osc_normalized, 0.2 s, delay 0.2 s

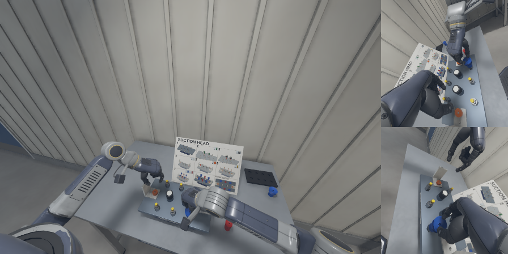R 386 98 160, -1 -1 -100, 58 81 -1, 10, tips 15 29 124, 15 63 125, 6 43 72, -10 40 64, -21 39 58. L 422 272 242, 0 0 -100, -50 87 0, 22, tips 15 -21 124, 15 -73 125, 6 -43 74, -10 -40 66, -21 -39 60. Base. Camera 116 23 766, 82 21 -54, 25 -97 0

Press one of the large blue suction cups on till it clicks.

[0.009, -0.002, 0.127, 0.000, 0.000, 0.000, 0.60, 0.001, -0.055, 0.005, 0.000, 0.061, 0.003, 0.000, 0.000, 0.000, 0.000, 0.000, 0.000, 0.000, 0.000, 0.000, 0.004, -0.201, -0.032, -0.002, 0.003, 0.077, 0.41, 0.000, 0.006, 0.000, 0.000, 0.000, 0.000, 0.000, 0.000, 0.000, 0.000, 0.000, 0.000, 0.000, 0.000, 0.000, 0.000, 0.000, 0.000]
